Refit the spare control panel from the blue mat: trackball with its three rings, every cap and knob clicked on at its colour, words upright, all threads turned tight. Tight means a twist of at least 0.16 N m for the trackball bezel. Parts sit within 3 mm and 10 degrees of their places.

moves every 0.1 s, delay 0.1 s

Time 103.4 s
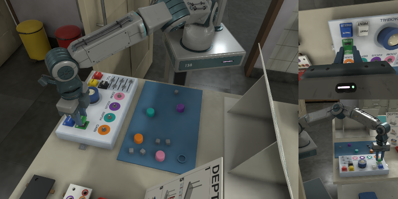C547 R447647365501600501524499597024e519575412

R499508500
R500508500
R500508500
R500508500
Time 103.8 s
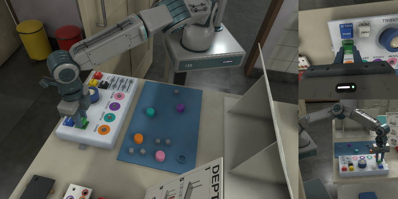C547 R446649365500600500525500597024e520577411

R501508500
R501508500
R501509500
hold
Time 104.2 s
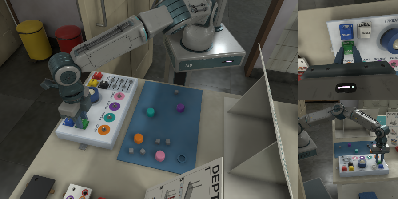C547 R446651365499600500524500597024e520577411

hold
R500503500
R500499500
hold
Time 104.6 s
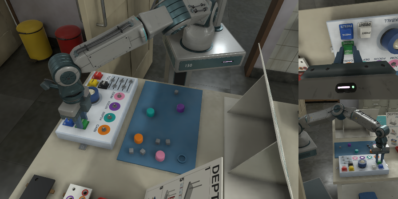C547 R446651365500600500524500597024e520577411

hold
R500498500500500500510
hold
hold
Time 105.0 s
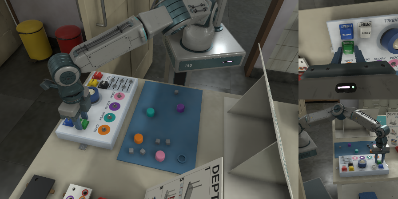C547 R446651365500600501524500597034e520577411

hold
R500499500
R501493500500499500500
R503486501500498500500
R515481508500494500500
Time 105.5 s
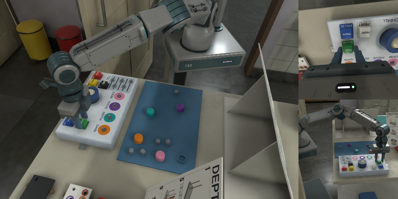C547 R447649365500600501524500597034e520577411

R528481516500489500492
R541486522500484500500
R547492525500481500500
R550498526501479500500e543459513
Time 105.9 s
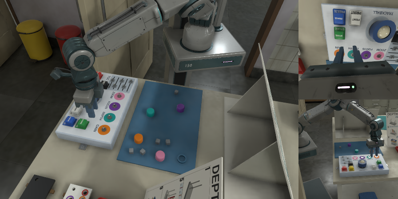C547 R459643372500600500507500600026e531563413

R550499527501478500500e540463516
R550501527501478500500
R549502528501478500500
R550503527501478500500
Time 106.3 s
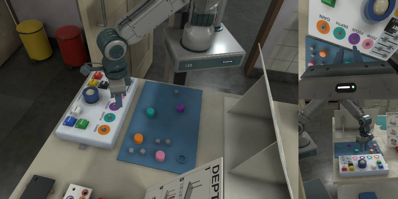C547 R480643383500600500476500597026e547547420

R550504527501478499500
R549504527500478499500
R549505527500478500500
R550506526501478500500
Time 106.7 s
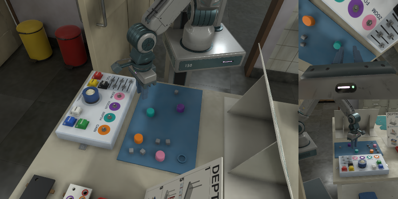C547 R500644394500600500447500585026e557534432

R550507526501479500500
R549508526501479500500
R547510526500479500500
R541510522500481499500
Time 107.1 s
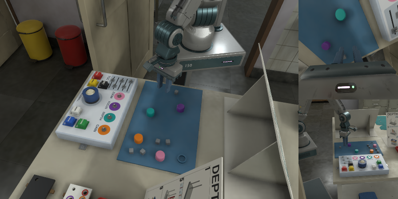C547 R521648405499600500423499564026e564526445

R531510517501485499500
R519508510501490500500
R510507505500495500500
R503504502500498499500
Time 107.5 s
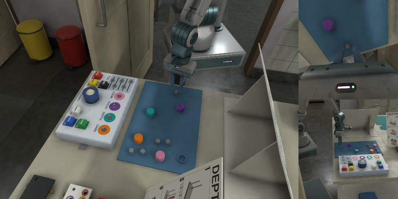C547 R532651411499600501412499548026e566523452

hold
R500500499500500500500
hold
hold
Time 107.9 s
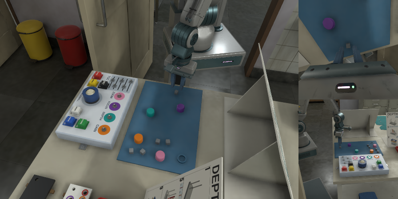C547 R532652411500600500412500547026e566523452

R500507501
R500514501e501507485
R500518501
R500516500
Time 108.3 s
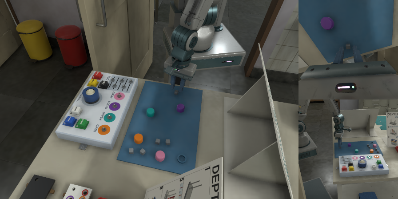C547 R532656411500600501412500547026e566524449

R500511500
R500507500
R500503500
hold
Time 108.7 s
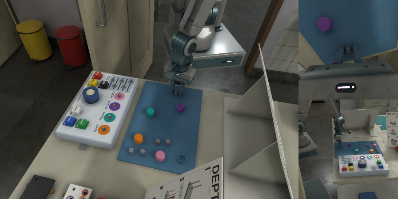C547 R533660411500600500412500547026e565526444

hold
R500500500500500500474
hold
hold
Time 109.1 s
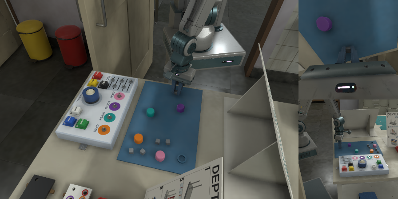C547 R532660411500600500412500547013e565527444

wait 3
R497494500
R492487501500499500500
R481480504500498500500
R468478506500496500500
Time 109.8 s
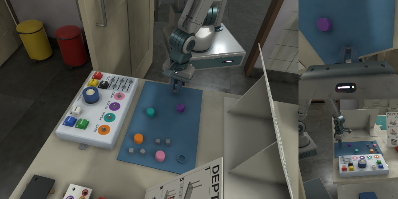C547 R530657412500600500411500546014e565526446

R458479508501494500500
R453481509501493500500
R450484509500492500500
R449487509500492500500
